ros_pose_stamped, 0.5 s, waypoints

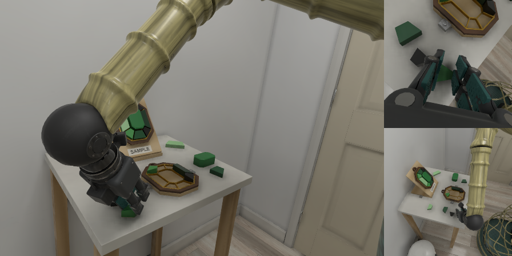R 576 131 38, 29 -54 -79, -88 -47 0, 25. Base. Camera 196 348 325, 69 -68 -26, -68 -73 11
pose: {position: {x: 0.5755, y: 0.1308, z: 0.0376}, orientation: {x: 0.812, y: -0.485, z: 0.277, w: 0.167}}
gripper: {position: 0.0249}
base: {forward: 0.0000, left: 0.0000, turn_left: 0.000}

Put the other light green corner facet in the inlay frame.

pose: {position: {x: 0.5748, y: 0.1306, z: 0.0503}, orientation: {x: 0.814, y: -0.482, z: 0.277, w: 0.166}}
gripper: {position: 0.0001}
